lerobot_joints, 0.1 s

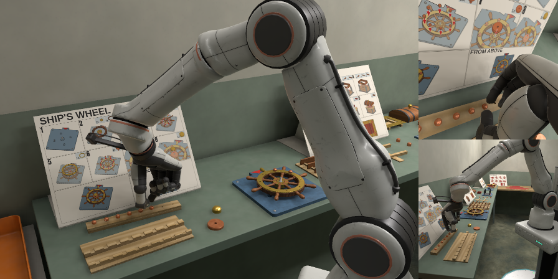R joints 8 23 104 -53 60 84, 612 -169 35, 0 14 -99, 10 -99 -14, 5, tips 24 48 154, 25 86 157, 9 62 105, -14 57 93, -30 55 85. Torso joints 508. Base. Camera 81 583 603, 39 -84 -38, -91 -42 -1
{"j1.pos": 8.2, "j2.pos": 22.8, "j3.pos": 104.5, "j4.pos": -53.3, "j5.pos": 59.9, "j6.pos": 83.9, "grip.pos": 4, "thumb_x.pos": 24.0, "thumb_y.pos": 47.6, "thumb_z.pos": 154.3, "index_x.pos": 25.3, "index_y.pos": 85.5, "index_z.pos": 156.7, "middle_x.pos": 9.0, "middle_y.pos": 62.1, "middle_z.pos": 105.0, "ring_x.pos": -13.7, "ring_y.pos": 57.3, "ring_z.pos": 93.3, "little_x.pos": -29.9, "little_y.pos": 55.4, "little_z.pos": 84.6, "t1.pos": 508.2, "forward.pos": 0.0, "left.pos": 0.0, "turn_left.pos": 0.0}

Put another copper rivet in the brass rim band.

{"j1.pos": 8.3, "j2.pos": 22.6, "j3.pos": 104.6, "j4.pos": -53.3, "j5.pos": 59.8, "j6.pos": 83.9, "grip.pos": 3, "thumb_x.pos": 24.0, "thumb_y.pos": 47.5, "thumb_z.pos": 154.3, "index_x.pos": 25.3, "index_y.pos": 85.2, "index_z.pos": 156.5, "middle_x.pos": 9.0, "middle_y.pos": 61.6, "middle_z.pos": 104.6, "ring_x.pos": -13.8, "ring_y.pos": 57.5, "ring_z.pos": 93.1, "little_x.pos": -29.7, "little_y.pos": 55.4, "little_z.pos": 84.2, "t1.pos": 508.2, "forward.pos": 0.1, "left.pos": 0.0, "turn_left.pos": 0.0}
